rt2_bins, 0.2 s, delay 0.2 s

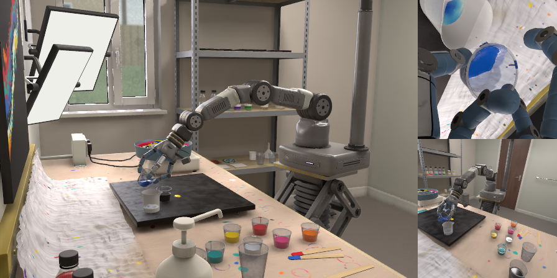R 696 -94 148, 66 -9 -75, 64 -44 63, 43, tips 0 -28 123, 50 0 123, 0 29 125, 17 0 79. Camera 1274 1050 487, -57 -80 -17, -81 58 0

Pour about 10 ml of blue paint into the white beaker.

0 126 128 128 146 125 108 197 128 128 128 128 128 128 128 128 128 128 128 128
